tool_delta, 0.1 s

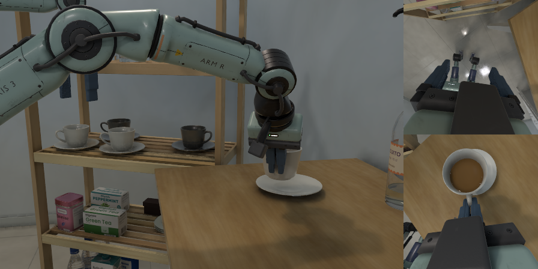R 153 232 753, 16 85 50, 95 1 -31, 7. L -312 116 975, 0 100 0, 82 0 -58, 94. Camera 320, 0 22 98, 100 0 0

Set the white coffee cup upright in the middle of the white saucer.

R518507520493501511493 L500500500
